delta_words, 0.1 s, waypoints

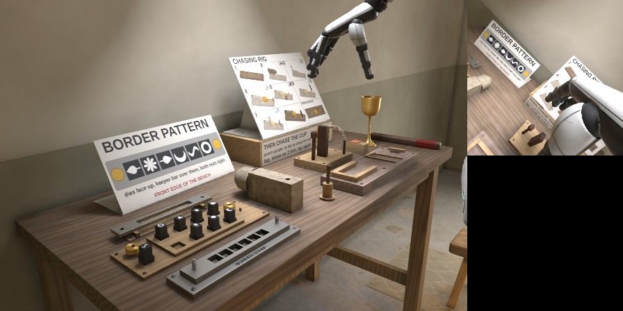R 304 101 1144, -1 100 0, -88 -1 48, 136, tips 21 -16 175, 30 148 177, 6 149 178, -18 150 173, -40 147 146. Base. Camera 413, -1 29 96, 100 3 0

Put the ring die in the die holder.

R left 3 down 1 away 1 tipaway 0t500500500 B543511500
